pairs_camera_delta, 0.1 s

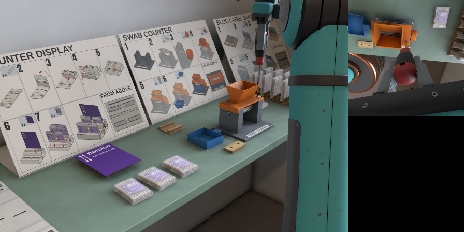R 257 -210 1138, 0 92 39, 43 -35 83, 32. Camera 500, 0 -92 -39

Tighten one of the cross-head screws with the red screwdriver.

position x=+0 y=+1 z=+1 rotation rx=-0.2 ry=+33.5 rz=+14.0 grip=-10
